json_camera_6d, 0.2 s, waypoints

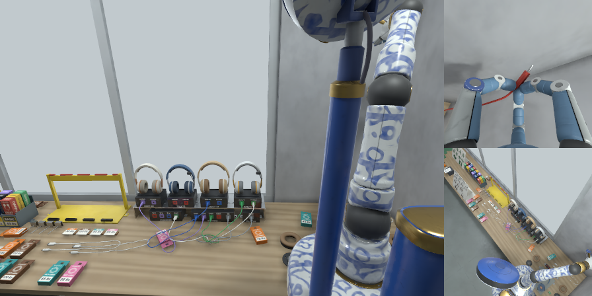R 669 -440 934, 42 -11 90, 81 -41 -43, 4, tips 0 -12 132, 6 8 131, -6 5 131. Base. Camera 784, -4 -94 -33
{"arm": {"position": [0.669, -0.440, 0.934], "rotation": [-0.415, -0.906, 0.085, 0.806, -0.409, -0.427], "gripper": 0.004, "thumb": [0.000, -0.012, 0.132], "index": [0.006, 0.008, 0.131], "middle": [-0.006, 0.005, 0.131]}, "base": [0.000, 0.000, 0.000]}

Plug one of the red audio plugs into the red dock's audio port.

{"arm": {"position": [0.669, -0.440, 0.934], "rotation": [-0.415, -0.906, 0.085, 0.806, -0.409, -0.428], "gripper": 0.000, "thumb": [0.000, -0.006, 0.129], "index": [0.004, 0.002, 0.128], "middle": [-0.003, 0.002, 0.128]}, "base": [-0.006, 0.019, 0.000]}
